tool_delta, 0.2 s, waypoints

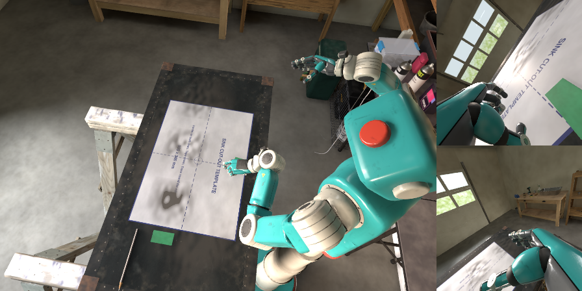R 243 553 577, -87 42 -26, -24 11 96, 63, tips 10 -8 81, 14 69 82, 3 70 83, -8 70 80, -19 69 68. L 83 862 431, -21 98 4, 96 22 -18, 27, tips 10 -5 72, 10 -56 73, 4 -29 49, -7 -27 44, -14 -26 40. Camera 2035, 3 85 52, 100 -4 0

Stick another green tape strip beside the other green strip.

R500500501500500500500 L453475500520500499501t500500500i500500500m500500500r500500500l500500500
